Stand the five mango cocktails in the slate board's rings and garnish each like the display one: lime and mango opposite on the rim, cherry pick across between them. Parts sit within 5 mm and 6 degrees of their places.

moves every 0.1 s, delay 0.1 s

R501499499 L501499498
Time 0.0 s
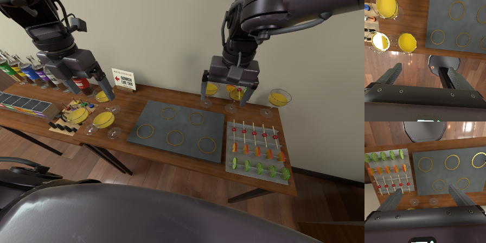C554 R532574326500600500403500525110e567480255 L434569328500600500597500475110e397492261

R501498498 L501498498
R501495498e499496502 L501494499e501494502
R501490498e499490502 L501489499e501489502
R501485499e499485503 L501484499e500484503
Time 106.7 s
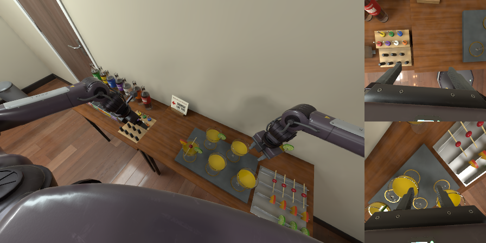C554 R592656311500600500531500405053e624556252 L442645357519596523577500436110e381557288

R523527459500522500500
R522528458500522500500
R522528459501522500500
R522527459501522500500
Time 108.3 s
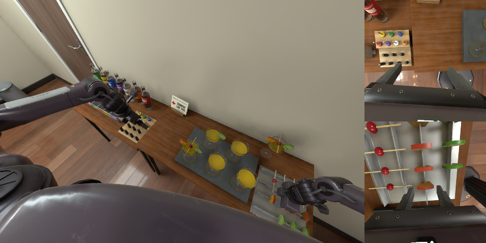C554 R615686268500600500450500414053e629559221 L442645357519596523577500436110e381557289

R500512499e499506512
R500512499
R500509501
hold
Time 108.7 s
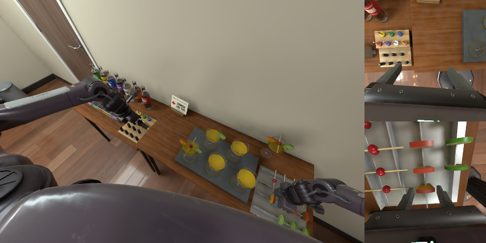C554 R615692268499600500451500413053e629561224 L442645357519596523577500436110e381557289

R499501499
hold
R500499499500500500497
hold
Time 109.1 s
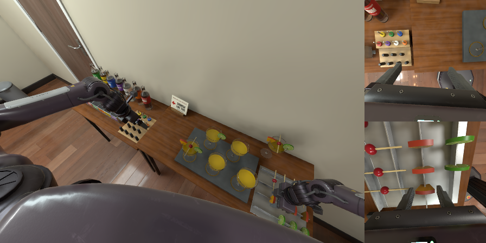C554 R615693268499600500451500413053e628562225 L442644357519596523577500436110e381557289

hold
R500500499500500499497
hold
R499499499500500500497
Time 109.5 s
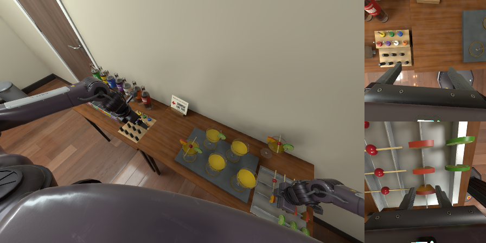C554 R615693268500600500451500413047e628562225 L442645357519596523577500436110e381557289

hold
R499499499501500500497
hold
R500500499
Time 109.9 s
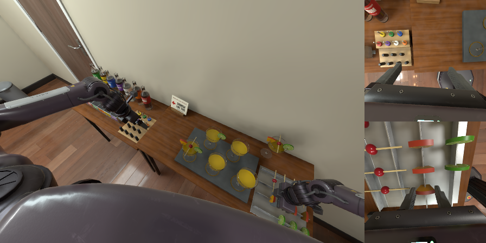C554 R615692268500600501451501413043e628562225 L442644357519596523577500436110e381557289

hold
hold
R499499499500500500497
R500499499500500500496
R500499499500500500509
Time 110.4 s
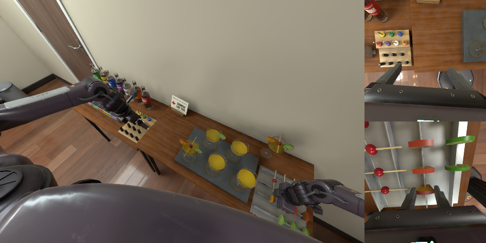C554 R615693268500600501451501413041e628562225 L442644357519596523577500436110e381557289

R500499499500500500497
hold
hold
R499500500500500500509
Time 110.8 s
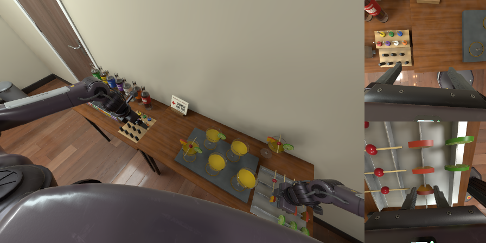C554 R615692268500600501451500413040e628562225 L442644357519596523577500436110e381557289

hold
hold
R500500499
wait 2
R500488499
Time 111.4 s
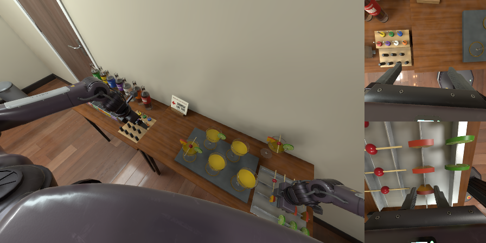C554 R615692268500600500451500413040e628562225 L442645357519596523577500436110e381557289

R499474499
R491463503500495500500
R482458508500490500500
R475457512500486500500
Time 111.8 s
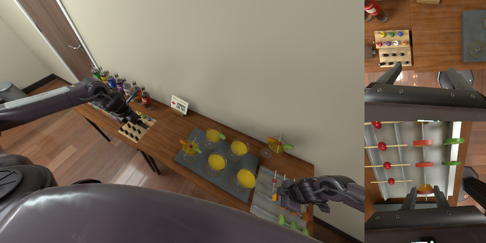C554 R613683268500600501453501412040e629557220 L442644357519596523577500436110e381557289

R471458514500484500500
R470459515499483500500
R471460515499483500500
R469462517500483500500
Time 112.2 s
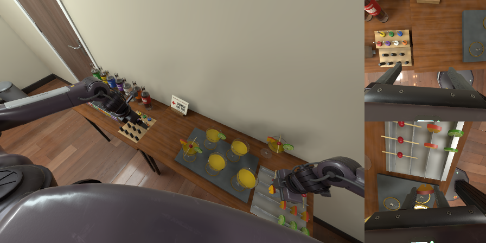C554 R602664275500600501474501403040e629554218 L442645357519596523577500436110e381557289

R467465520500483500500
R466471524500482500500e498499540
R464477528500481500500
R464485533500482500500
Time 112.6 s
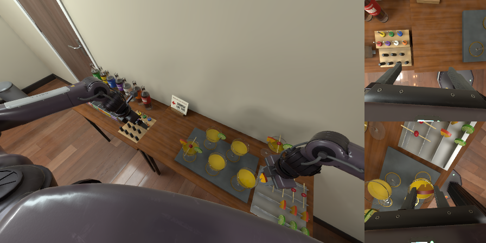C554 R586648286500600501504501400040e629554229 L442644357519596523577500436110e381557289

R463492535500483500500e485499558
R464497537500483500500e480493559
R464498537500483500500e475488557
R465499537500483500500e471492552
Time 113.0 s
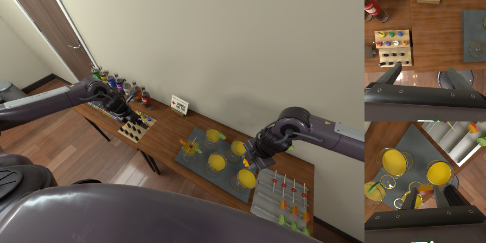C554 R572645300500600500528500404040e624552253 L442644357519596523577500436110e381557288

R466500537501483500500e469497546
R467503538501484500500 Le501501502
R469504540501484500500
R471506541500483501500
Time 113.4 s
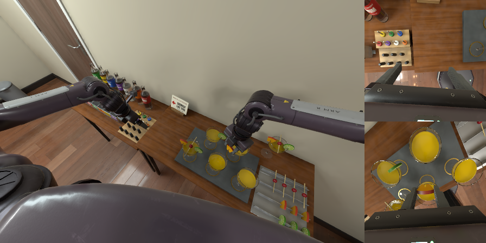C554 R556646319500600500554500416040e611550274 L442644357519595523577500436110e381557288

R474509542501483501500
R476511543501483500500
R478512542501484500500
R480511540501485500500
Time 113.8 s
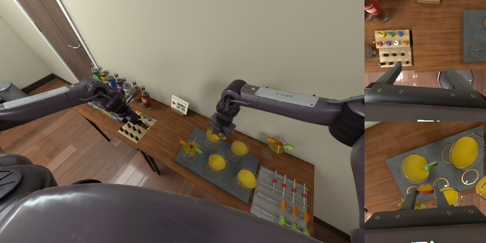C554 R544650339500600500574500433040e594552288 L443644357519596523577500436110e381557288

R482510537501486500500
R488507525501490500500
R494504513501495500500
R500501504501498500500
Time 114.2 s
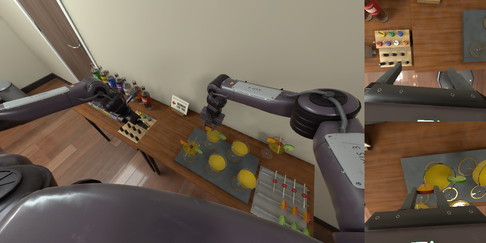C554 R538654353500600500585500447040e576555295 L443645356519596523577500436110e382557287

hold
hold
hold
hold
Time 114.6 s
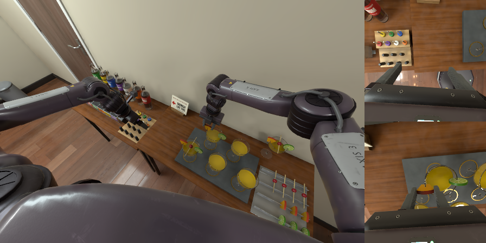C554 R537655354500600501585501448040e574555296 L443644357519596523577500436110e381557288

hold
hold
R501499497
hold
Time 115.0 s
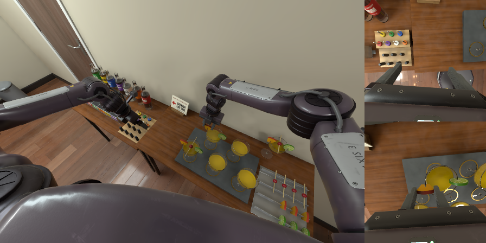C554 R537655354500600501585500448040e574555295 L443644357519596523577500436110e381557288

hold
hold
R501499498
R501500499
R502502500499500500500
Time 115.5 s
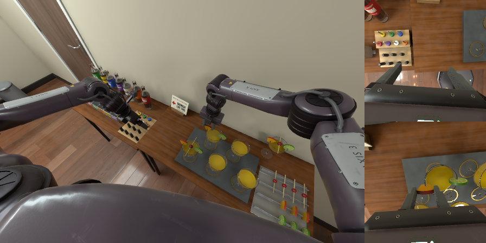C554 R537655353500600501585500448040e575555295 L443644357519596523577500436110e381557288

R501505500
R501507499
R501509498
R501510497
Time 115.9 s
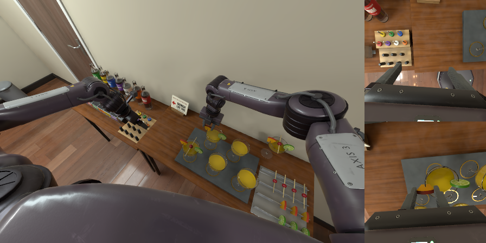C554 R538657354500600500585500448040e573556296 L443644357519596523577500436110e381557288

R501509498
R501507498
R501505498500500500511
hold
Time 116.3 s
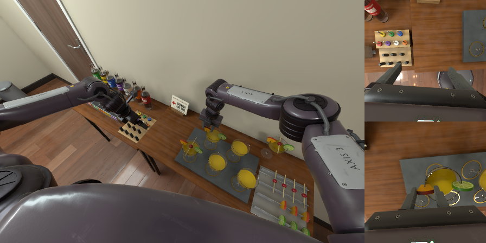C554 R538661354500600500585500448040e571559296 L443644357519596523577500436110e381557288

hold
hold
hold
hold
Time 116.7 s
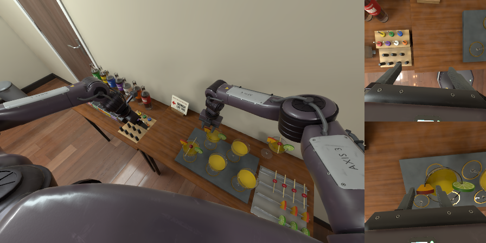C554 R538662354500600500585500448051e571559296 L443644357519596523577500436110e381557288

R501492498
R501480498
R507474494500505500497
R517476486500515500500
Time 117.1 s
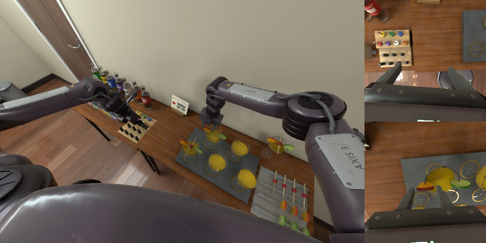C554 R538656354500600500585500447051e573557296 L443644356519596523577500436110e381557288

R526482479500524501500
R533487474500529500500e538494486
R536490472500532500497e538490482
R534491473500533500500e534493482
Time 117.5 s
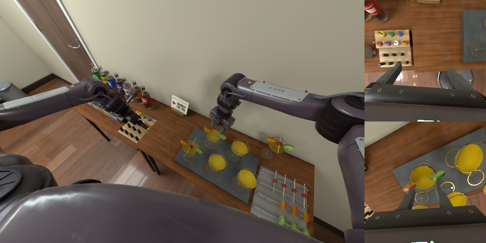C554 R548650346500600500564500423048e589553290 L443644356519596523577500436110e381557288

R534493473499533500497e532496479
R536495471499532500500e531493478
R538498470500532500497e532494473
R539505469500531500500e530501471
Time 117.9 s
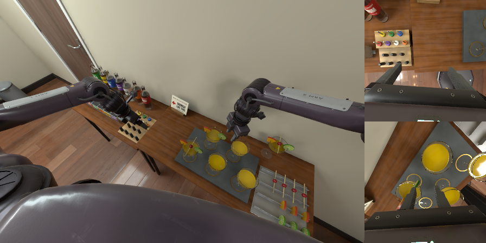C554 R562647335500600500520500402042e604549280 L443644357519596523577500436110e381557288

R537511470500531500497
R532514475500532500500
R529517477499533500497
R528519477499533500500
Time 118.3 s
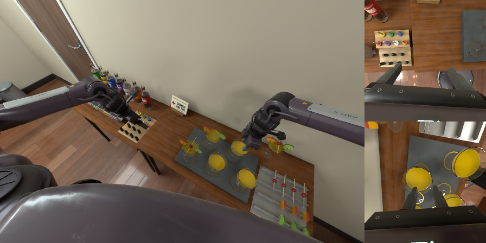C554 R579652321500600500466500406033e616551267 L442644357519596523577500436110e381557288

R530521476500533500497
R531522475500533500500
R532523474500533500497
R532523475501533500500
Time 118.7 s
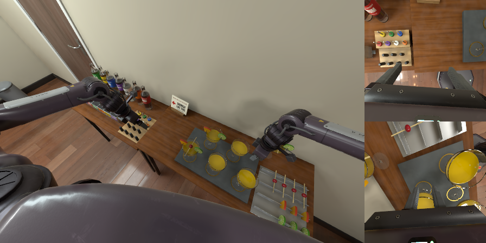C554 R592661311500600499424499435027e623556255 L442644357519596523577500436110e381557288

R532523476500533500497
R531523476500533500500
R531523475500533500500
R531522475500532500500
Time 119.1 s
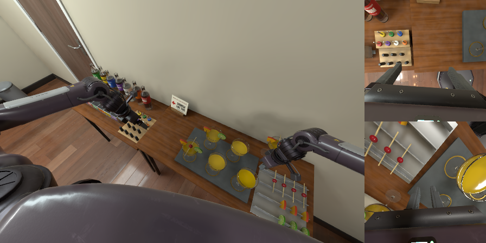C554 R604670302500600499403500474024e626560244 L442644357519596523577500436110e381557288

R531522475500533500500
R531523475500533500500
R527521477500529500500e501503491
R522516482500523499500
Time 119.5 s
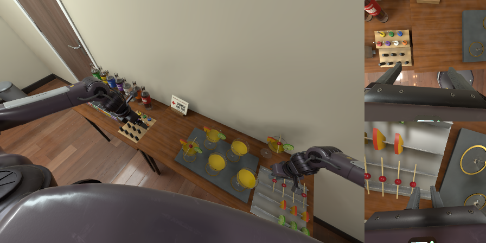C554 R619682290499600499404500529024e627563235 L442644357519596523577500436110e381557289

R515510489501516499500
R509506492500510500500
R504502495500505500500
hold
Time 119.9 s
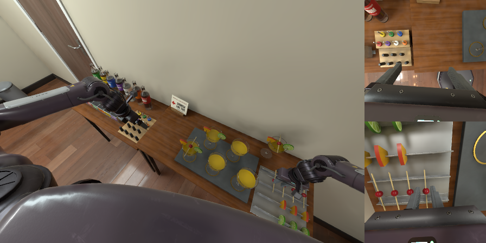C554 R625686285500600499413500550024e627563233 L442644357519596523577500436110e381557289

hold
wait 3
R499500500
hold
R499500500
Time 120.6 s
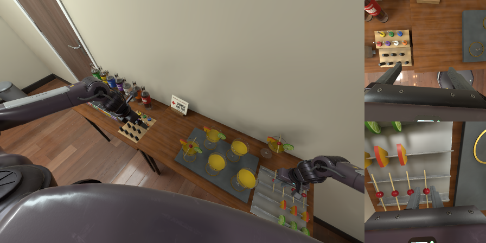C554 R625686285500600500413500550024e627563232 L442644357519596523577500436110e381557289

hold
R499499499
hold
R500502499500500500496
R500506498
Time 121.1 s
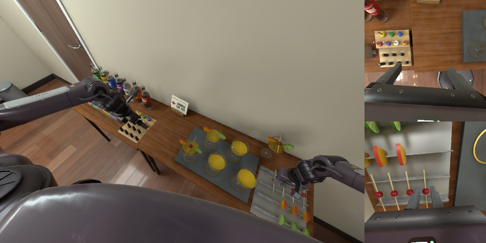C554 R625687285500600500413500550024e627564233 L442644357519596523577500436110e381557289

R499512498
R499516499501501500500
R499517499
R500515498500500500496
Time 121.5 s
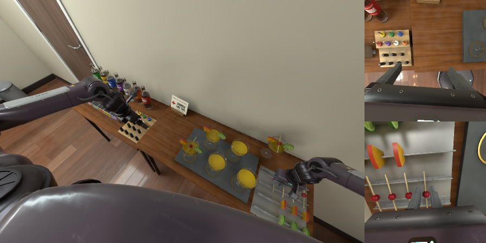C554 R625692285500600500414500550020e627566235 L442644357519596523577500436110e381557289

R500510499
R500504499500500500496
hold
R499499499500500499497
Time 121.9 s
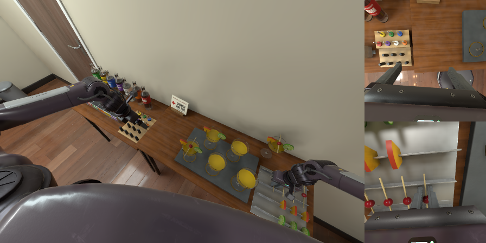C554 R625696285499600500414500550012e625569237 L442644357519596523577500436110e381557288

hold
R500499500500500500497
hold
hold
